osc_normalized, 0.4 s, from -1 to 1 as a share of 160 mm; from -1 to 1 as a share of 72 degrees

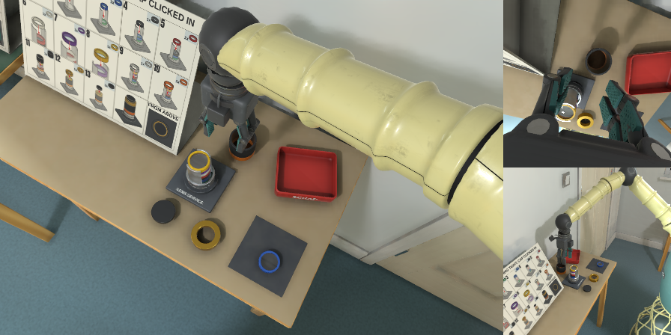R 761 23 862, 0 0 -100, -22 -98 0, 58. Camera 429 -64 1460, 41 4 -91, 26 -96 8

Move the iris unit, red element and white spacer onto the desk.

[-0.342, 0.218, -0.011, -0.003, 0.001, 0.000, -0.04]
